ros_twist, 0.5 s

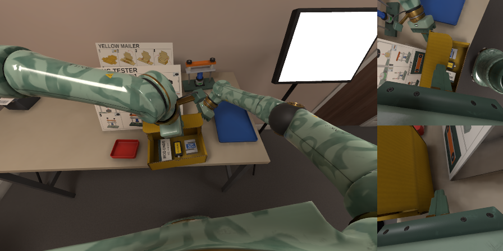R 546 -92 46, -19 64 -75, 97 1 -25, 0. L 406 -24 237, 38 -25 -89, -92 0 -39, 0. Base. Head -9 53. Camera 133 -11 586, 60 -9 -80, -15 -99 0

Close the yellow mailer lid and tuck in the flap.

right_twist: {linear: {x: -0.035, y: 0.083, z: 0.000}, angular: {x: 0.00, y: 0.00, z: 0.00}}
right_gripper: {position: 0.000}
left_twist: {linear: {x: -0.086, y: 0.001, z: -0.146}, angular: {x: 0.00, y: 0.00, z: 0.00}}
left_gripper: {position: 0.000}
cmd_vel: {linear: {x: 0.000, y: 0.000}, angular: {z: 0.000}}
head: {pan: 0.00, tilt: 0.00}
